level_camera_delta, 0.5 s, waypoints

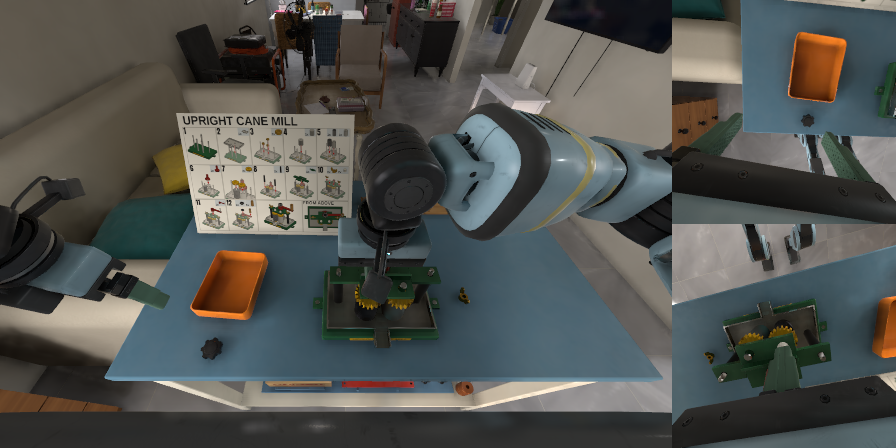R 58 346 193, -1 100 0, -100 -1 1, 0. L -311 325 158, 2 99 16, 98 1 -18, 110. Base. Head 0 48. Camera 510, 0 74 67, 100 0 0

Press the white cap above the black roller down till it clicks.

R500508500 L500500500 B500500500
